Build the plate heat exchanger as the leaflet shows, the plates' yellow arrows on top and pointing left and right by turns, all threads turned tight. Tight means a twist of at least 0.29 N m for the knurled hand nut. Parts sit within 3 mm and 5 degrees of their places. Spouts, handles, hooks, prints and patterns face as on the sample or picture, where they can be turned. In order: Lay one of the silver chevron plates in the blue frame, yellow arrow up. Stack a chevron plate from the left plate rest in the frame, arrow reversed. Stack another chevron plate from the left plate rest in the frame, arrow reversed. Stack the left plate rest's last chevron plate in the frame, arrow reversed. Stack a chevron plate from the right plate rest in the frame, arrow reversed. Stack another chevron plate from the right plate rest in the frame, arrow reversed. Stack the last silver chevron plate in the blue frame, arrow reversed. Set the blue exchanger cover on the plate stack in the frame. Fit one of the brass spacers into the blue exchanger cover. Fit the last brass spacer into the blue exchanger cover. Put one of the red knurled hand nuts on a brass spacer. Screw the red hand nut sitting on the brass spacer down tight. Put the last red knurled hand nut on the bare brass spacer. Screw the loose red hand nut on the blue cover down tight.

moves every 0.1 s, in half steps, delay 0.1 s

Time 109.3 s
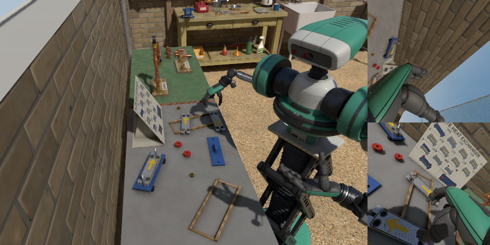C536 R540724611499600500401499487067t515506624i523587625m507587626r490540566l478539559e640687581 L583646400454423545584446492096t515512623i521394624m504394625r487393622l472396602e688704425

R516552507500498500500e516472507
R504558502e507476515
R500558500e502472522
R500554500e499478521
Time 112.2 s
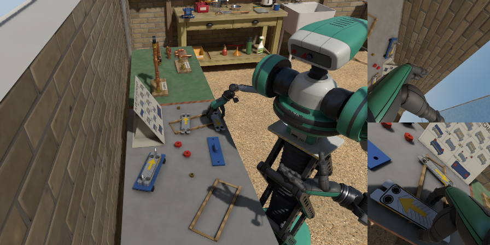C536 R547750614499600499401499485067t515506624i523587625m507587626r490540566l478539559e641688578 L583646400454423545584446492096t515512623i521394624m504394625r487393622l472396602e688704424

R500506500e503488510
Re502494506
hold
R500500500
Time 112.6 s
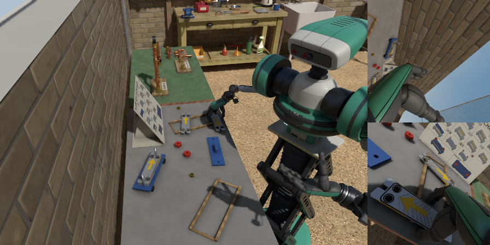C536 R547752614499600499401499485067t515506624i523587625m507587626r490540566l478539559e641686580 L583646400454423545583446492096t515512623i521394624m504394625r487393622l472396602e688704425

hold
Rt500503500i500496500m500497500
Rt500505500i500494500m500495500
Rt500505500m500495500
Rt500505500i500495500m500495500
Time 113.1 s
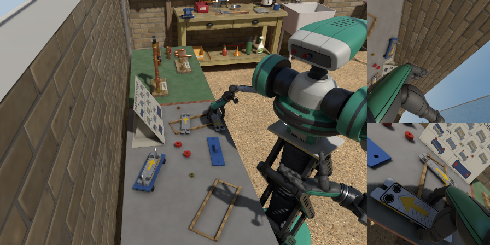C536 R547752614499600499401499485064t515507624i523585625m507586626r490540566l478539559e641686580 L583646400454423545583446492096t515512623i521394624m504394625r487393622l472396602e688704424

Rt500504500i500495500m500495500
Rt500504500i500495500m500495500
Rt501500500i501500500m500499500
Rt501507500i500498500m500498499r500500499l501500500
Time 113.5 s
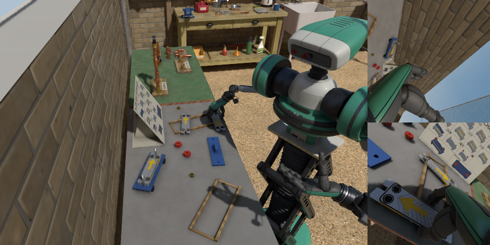C536 R547752614499600499401499485054t515511624i524580625m507580626r490540566l478539559e641686580 L583646400454423545583446492096t515512623i521394624m504394625r487393622l472396602e688704424

Rt501513499i499495500m500495499r500500497l501500498
Rt501518498i499492499m500493498
Rt500516498m499492498r500500497l501500497
Rt500517498i499491499m499491498r500500497
Rl500500498
Rt501517498r500500497l500500498
Ri500491499l500500498
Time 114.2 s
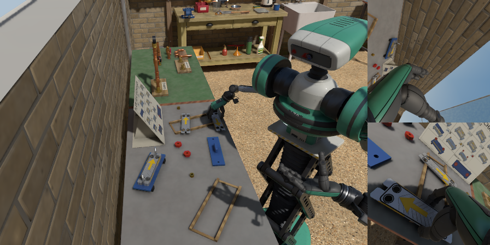C536 R547752614499600499401499485051t515513624i523579625m506579625r490540561l479540555e641686580 L583646400454423545583446492096t515512623i521394624m504394625r487393622l472396602e688704424

Rr500501497l500501498
R500496500e502492506
R500494500r500501498l500501498e504484512
R500488500e505478516
R500484500e507478515
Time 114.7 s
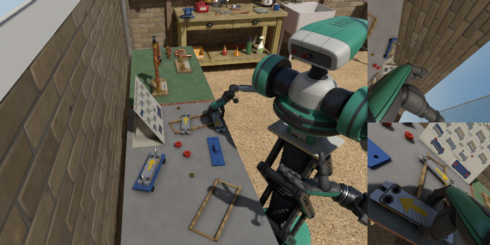C536 R547751614499600499401499485051t515513624i524579625m506579625r490541558l478541553e642685581 L583646400454423545583446492096t515512623i521394624m504394625r487393622l472396602e688704425

R500482500r500501499l500501499e507476515
R500484500e507476515
R500486500e504478515
R500490500r499501499e503482513
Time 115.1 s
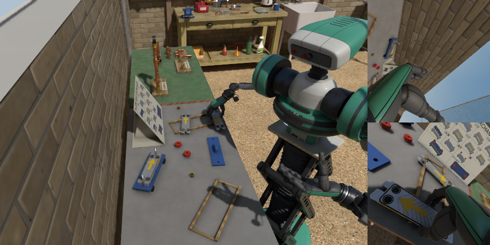C536 R547748614499600500401499485051t515513624i524579625m506579625r490542557l478542551e643680584 L583646400454423545584446492096t515512623i521394624m504394625r487393622l472396602e688704425

Re501490507
hold
hold
hold
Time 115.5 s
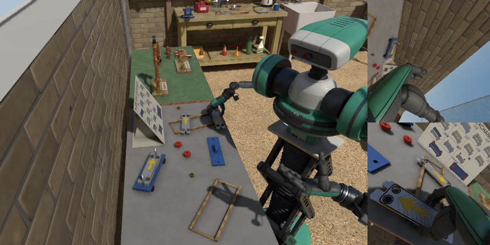C536 R547747614499600499401499485051t515513624i524579625m506579625r490542556l478542551e643677586 L583646400454423545584446492096t515512623i521394624m504394625r487393622l472396602e688704424

R500492500
R500480500
R502462499
R502448499
R500434500e510486500
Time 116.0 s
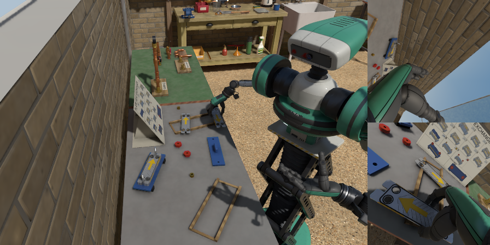C536 R547743614499600499401498485051t515513624i524579625m506579625r490542556l478542551e644676586 L583646400454423545583446492096t515512623i521394624m504394625r487393622l472396602e688704425

R497428497e506496495
R490432488e503498497
R478442476500502500500e498496504
R463460458499506498500e489506509
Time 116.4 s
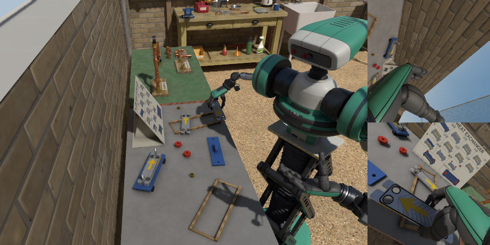C536 R547730613499600500401499485051t515513624i524579625m506579625r490542556l478542551e646674586 L583646400454423545584446492096t515512623i521394624m504394625r487393622l472396602e688704424

R448476439499506498500e474540500
R435490424498506501500e456578484
R428496417498508501500e444586481
R425498414500510500500e438566496
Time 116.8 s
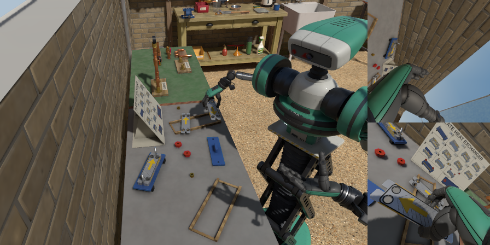C536 R536723601499600499401499489051t515513624i524579625m506579625r490542556l478542551e641681585 L584646400454423545583446492096t515512623i521394624m504394625r487393622l472396602e688704425

R425496414500508500500e435548509
R428498414500508500500
R428498414497508500500
R428498414498508501500
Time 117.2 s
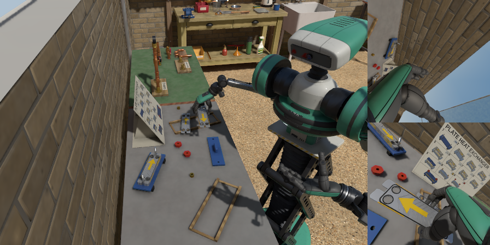C536 R521723584499600499400499496051t515513624i524579625m506579625r490542556l478542551e627693586 L583646400454423545583446492096t515512623i521394624m504394625r487393622l472396602e688704425

R428500414498508501500
R427500413500508500500
R427498413500508500500
R428498414498510501500
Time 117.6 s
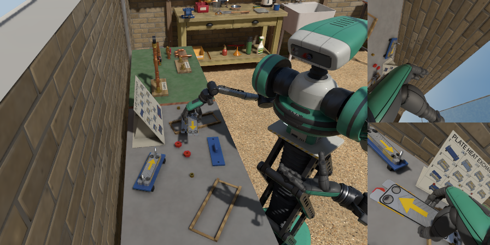C536 R506724566499600498400499502051t515513624i524579625m506579625r490542556l478542551e608701586 L583646400454423545583446492096t515512623i521394624m504394625r487393622l472396602e688704425

R428498414498510501500i499491499m501492499r500501500
R428498414498508501500
R428498414498508501500
R428500414497508500500
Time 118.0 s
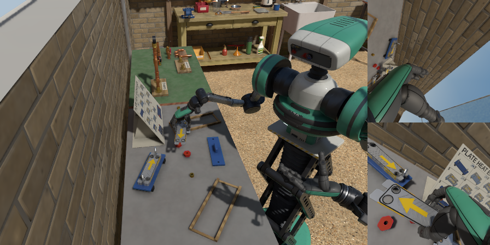C536 R492724550499600498400499508051t515513624i524579625m507579625r490543556l478542551e587706581 L583646400454423545583445492096t515512623i521394624m504394625r487393622l472396602e688704425

R428500414498508501500
R428498414498508501500
R429498416498508501500
R429498416498508501500
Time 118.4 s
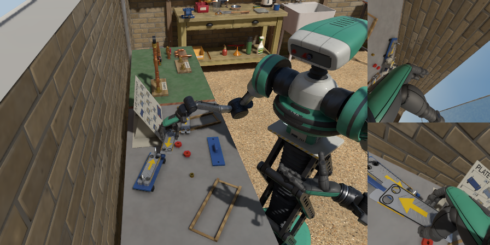C536 R475724530499600497401500514051t515513624i524579625m507579626r490543556l478542551e568706569 L583646400454423545583445492096t515512623i521394624m504394625r487393622l472396602e688704425

R431500415498508501500
R435504419498508501500
R441510427498506501500
R456518446498504501500
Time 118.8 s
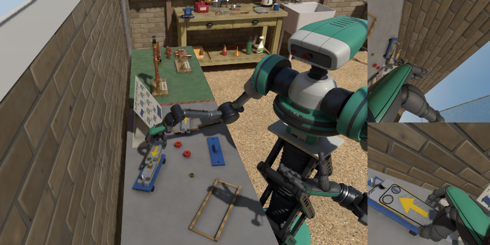C536 R461724513499600497402500521051t515513624i524579625m507579626r490543556l478542551e553703554 L583646400454423545583445492096t515512623i521394624m504394625r487393622l472396602e688704425

R473524463
R488524482498502501500
R497518493
hold
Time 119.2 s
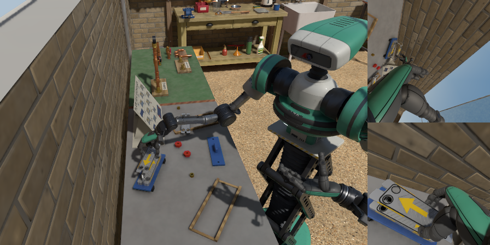C536 R454728504499600497403500523051t515513624i524579625m507579626r490543556l478542551e548700545 L583646400454423545583445492096t515512623i521394624m504394625r487393622l472396602e688704425

hold
hold
R500502500
R500506500502500499500e497498505
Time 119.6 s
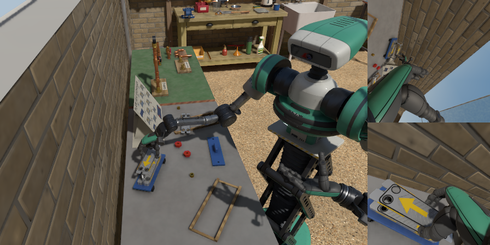C536 R454730504498600496403499523051t515513624i524579625m507579626r490543556l478542551e549700545 L583646400454423545583446492096t515512623i521394624m504394625r487393622l472396602e688704425

R501508502503502500500
R500508500503502500500
R500506500
R500504500
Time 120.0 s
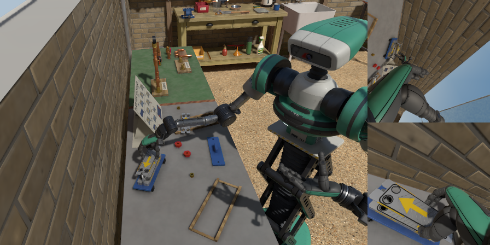C536 R454731504498600498403499524051t515513624i524579625m507579626r490543556l478542551e548700546 L583646400454423545583446492096t515512623i521394624m504394625r487393622l472396602e688704424

R500506500
R500508500t502517498
R500506500
R500504500
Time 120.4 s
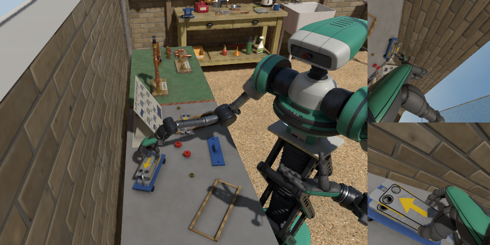C536 R454733504499600498403499524051t515513624i524579625m507579626r490543556l478542551e548700545 L583646400454423545583446492096t515512623i521394624m504394625r487393622l472396602e688704424

R500502500
hold
hold
R500508500
R500518500502500499500
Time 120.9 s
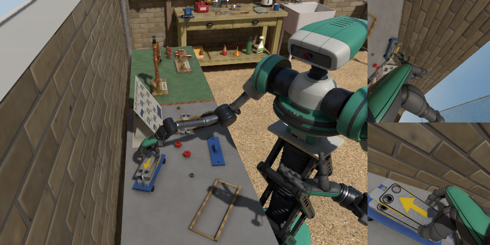C536 R454733504498600498403499524051t515513624i524579625m507579626r490543556l478542551e549700545 L583646400454423545583446492096t515512623i521394624m504394625r487393622l472396602e688704424

R501528502
R500534500
R502534499
R502530499502498499500
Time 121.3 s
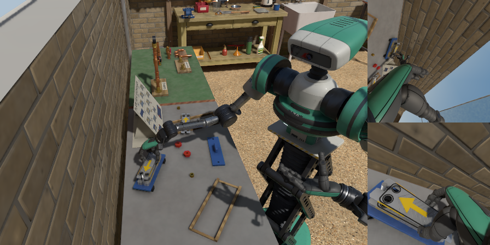C536 R454738504499600499403499524051t515513624i524579625m507579626r490543556l478542551e549701545 L583646400454423545583446492096t515512623i521394624m504394625r487393622l472396602e688704424

R501520502
R500512500501500502500
R500504500
hold
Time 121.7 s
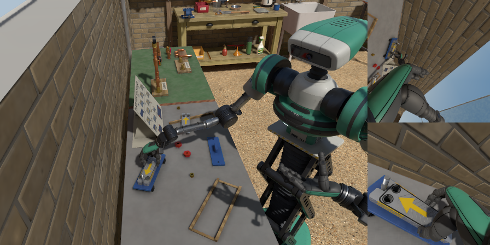C536 R454743504499600500403499523051t515513624i524579625m507579626r490543556l478542551e550702545 L583646400454423545583446492096t515512623i521394624m504394625r487393622l472396602e688704424

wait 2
Rt501509499i499496499m499496499
Rt500501500i500500501m500499500
Rt500499500i500501500m500501500
Rt500498500i500501500m500502500
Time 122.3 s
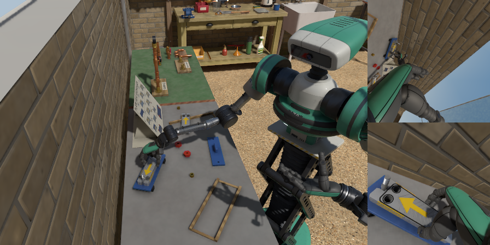C536 R454743504499600500403499524053t515512624i524580626m507580626r490543556l478542551e550702545 L583646400454423545583446492096t515512623i521394624m504394625r487393622l472396602e688704424

Rt500498500i500502500m500502500
Rt500498500i500503500m500503500
Rt500495500i500506500m500507500r500498503l501498502
Rt500496500r500497504l500499503
Rt500498500i500504500r500498507l501498506
Rm499501500l500500504
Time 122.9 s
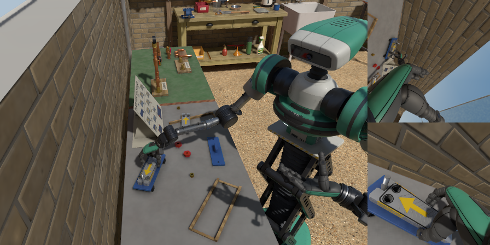C536 R454744504499600500403499524065t515506625i524586626m507587626r490541558l478540553e550702545 L583646400454423545583446492096t515512623i521394624m504394625r487393622l472396602e688704424

Rr500499503l500500502
Rr500500502l500500502
Rr500500502
hold
Rr500500502l501500501
Rr500500501
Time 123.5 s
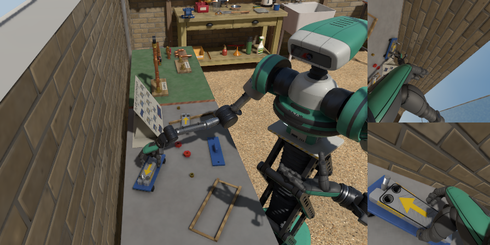C536 R454744504499600500403499524066t515506624i524587626m506588626r490540566l479540559e550702545 L583646400454423545583446492096t515512623i521394624m504394625r487393622l472396602e688704424

R500496500
R500486500l500499501
R498470501
R498454501
R501442504
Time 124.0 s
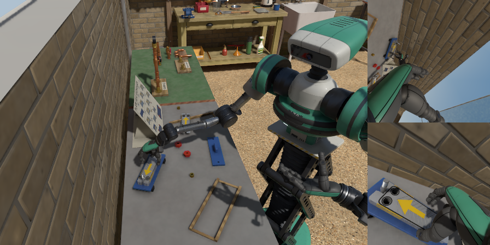C536 R454739504499600500403499524066t515506624i524587626m506588626r490540566l479539559e550701545 L583646400454423545583446492096t515512623i521394624m504394625r487393622l472396602e688704424

R505432509
R510436522499498498500
R520452543
R529472567502496499500
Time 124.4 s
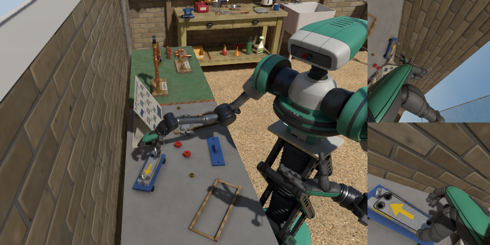C536 R455728506499600499403499523066t515506624i524587626m506588626r490540566l479539560e548700547 L583646400454423545583446492096t515512623i521394624m504394625r487393622l472396602e688704424

R538486588502494499500
R543494601500494500500
R546500604500494500500e555508587
R548500603500494500500
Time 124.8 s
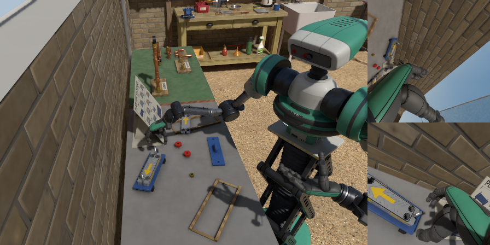C536 R463724526499600499402499519066t515506624i524587626m506588626r490540566l479539560e556703560 L583646400454423545583446492096t515512623i521394624m504394625r487393622l472396602e688704424

R548500603500492497500
R546500604500494497500
R546500604502494499500
R546500604500494500500
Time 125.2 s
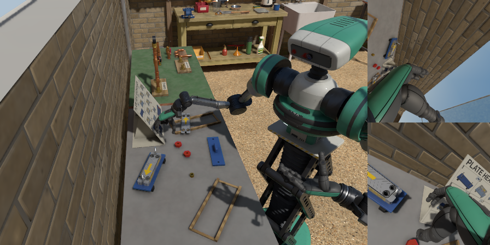C536 R473724548499600499401499515066t515506624i524587626m506588626r490540566l479539560e569704576 L583646400454423545583446492096t515512623i521394624m504394625r487393622l472396602e688704425

R546502604500494500500
R546502604502494499500
R546500604502494499500
R546500604502494499500
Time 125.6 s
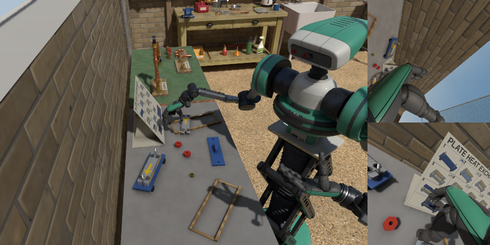C536 R481724567499600499401499510066t515506624i524587626m506588626r490540566l479539560e584703585 L583646400454423545583446492096t515512623i521394624m504394625r487393622l472396602e688704425

R547500606500494500500
R546502604500494500500
R545504600502494499500
R539510589502494499500
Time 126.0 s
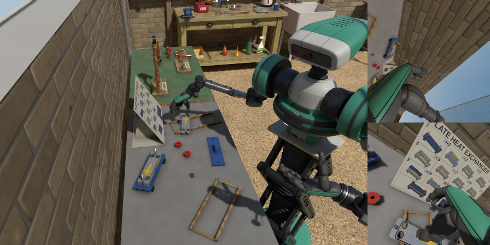C536 R492724591499600499400499505066t515506624i524587626m506588626r490540566l479539560e596700589 L583646400454423545584446492096t515512623i521394624m504394625r487393622l472396602e688704425

R532520572
R522532549500498500500
R511546527
R506556511
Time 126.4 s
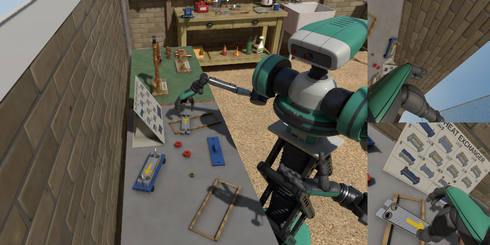C536 R498729605499600500400499503066t515506624i524587626m506588626r490540566l479539560e603699591 L583646400454423545584446492096t515512623i521394624m504394625r487393622l472396602e688704425

R501560502
R499556498
R499552498
R500540500
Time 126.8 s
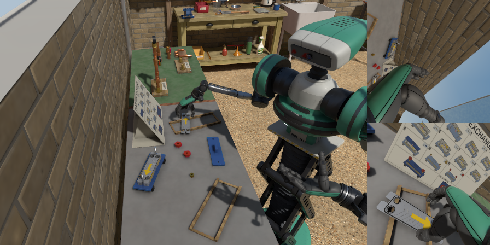C536 R499741605499600500400499503066t515506624i524587626m506588626r490540566l479539560e604701588 L583646400454423545583446492096t515512623i521394624m504394625r487393622l472396602e688704425

R500528500
R500514500
hold
hold
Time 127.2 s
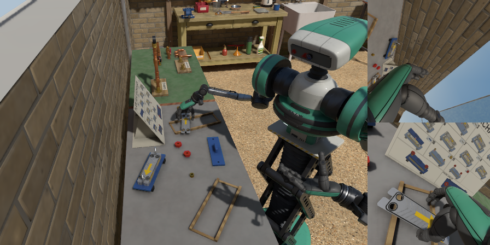C536 R499746605499600500400499503066t515506624i524587626m506588626r490540566l479539560e604702587 L583646400454423545583446492096t515512623i521394624m504394625r487393622l472396602e688704425

hold
R500502500
R500506500
R500510500
R500514500
R500516500
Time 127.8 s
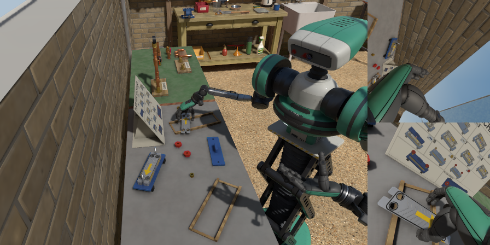C536 R499747605499600500400499503066t515506624i524587626m506588626r490540566l479539560e604702586 L583646400454423545583446492096t515512623i521394624m504394625r487393622l472396602e688704425

R500518500
R500516500
R500514500500498500500
R499510498
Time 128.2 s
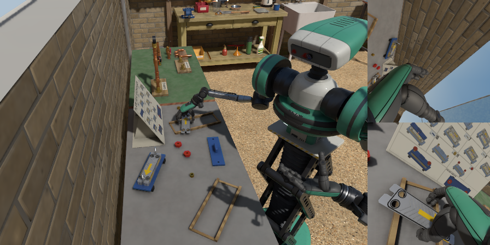C536 R499751605499600500400499503066t515506624i524587626m506588626r490540566l479539560e604702586 L583646400454423545583446492096t515512623i521394624m504394625r487393622l472396602e688704425

hold
R500502500
hold
hold
hold
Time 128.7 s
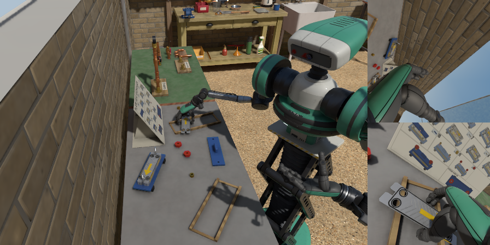C536 R499752605499600500400499502066t515506624i524587626m506588626r490540566l479539560e604703585 L583646400454423545583446492096t515512623i521394624m504394625r487393622l472396602e688704425

Rt500505500i500496500m500495500
hold
Ri500496500m500495500
Rt500504500i500496500m500495500
Rt500504500i500495500m500494500
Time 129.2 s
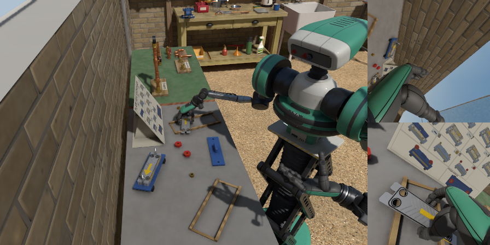C536 R499752605499600500400499502058t515511624i524583626m506583626r490540566l479539560e604703585 L583646400454423545583446492096t515512623i521394624m504394625r487393622l472396602e688704425

Rt500504500i500495500m500494500
Rt500499500i500495500m500500499
Rt500504500i500499500m500498499
Rt500509499i500498499m500496498r500500498l500501498
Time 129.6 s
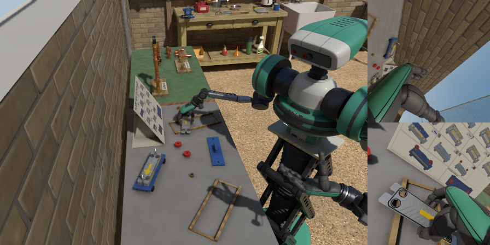C536 R499752605499600500400499502054t515510625i524579626m506580626r490540566l479539560e604703585 L583646400454423545583446492096t515512623i521394624m504394625r487393622l472396602e688704425

Rt501514499i500497500m500494499r500500497l501500497
Rl501501497
Ri499494500m500493499r500500497l501501497
Ri499493499r500500497
Rl500500498
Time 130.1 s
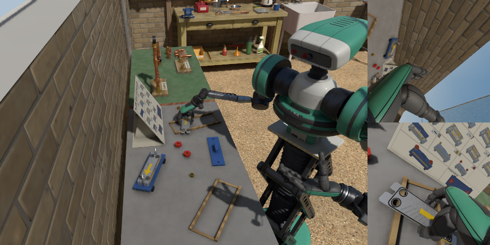C536 R499752605499600500400499502052t515513625i524580626m506579625r490540563l479540556e604703585 L583646400454423545583446492096t515512623i521394624m504394625r487393622l472396602e688704425

Ri500494499r500500497l500500498
R500494500
R500486500r500501497l500501498
R500472500
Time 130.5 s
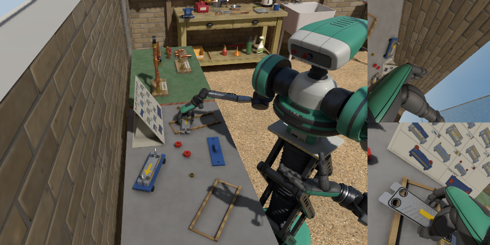C536 R499751605499600500400499502052t515513625i524579625m506579625r490540559l479540553e604703585 L583646400454423545583446492096t515512623i521394624m504394625r487393622l472396602e688704425

R500456500
R500438500r500501499l500501499
R500426500
R500422497
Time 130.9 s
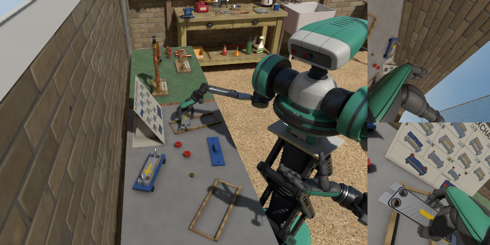C536 R499741605499600500400499502052t515512625i524579625m506579625r490541557l478542552e604701587 L583646400454423545583446492096t515512623i521394624m504394625r487393622l472396602e688704425

R498424494r500501499l500500499
R492434481499502498500
R483448463
R471466439500504500500
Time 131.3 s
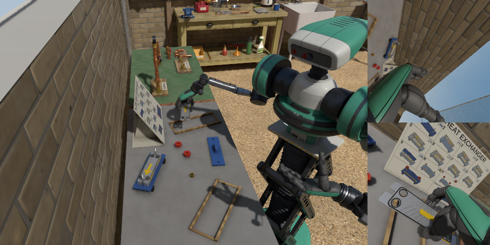C536 R498727603499600499400499503052t515512625i524579625m506579625r490542556l478542551e603699591 L583646400454423545584446492096t515512623i521394624m504394625r487393622l472396602e688704425

R463482417500504500500
R459492402500504500500
R455496397500506500500
R454498396500506500500
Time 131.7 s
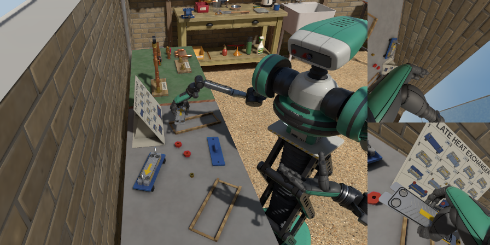C536 R490724585500600500400500505052t515512625i524579625m506579625r490542556l478542551e596700590 L583646400454423545583446492096t515512623i521394624m504394625r487393622l472396602e688704425

R456500394500506500500
R456500394
R454498396498506501500
R454498396498506501500
